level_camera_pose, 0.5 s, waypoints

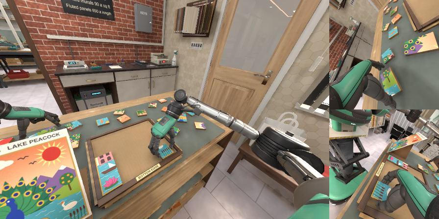R 25 368 294, 11 97 -20, -81 -3 -58, 51, tips 15 13 124, 23 79 125, 7 79 125, -10 42 57, -22 41 52. L -512 364 361, -16 98 7, -47 -1 -88, 96, tips 15 11 123, 24 -105 125, 6 -105 125, -10 -40 66, -21 -39 59. Base. Camera 406, 4 52 85, 100 -7 0
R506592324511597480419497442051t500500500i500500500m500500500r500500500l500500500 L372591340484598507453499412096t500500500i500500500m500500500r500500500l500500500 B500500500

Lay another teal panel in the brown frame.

R506592323512597480419498442037t500502500i500499500m500499500l501499501 L372591340484598507453499412093t500495501i500504501m500502500r500500499
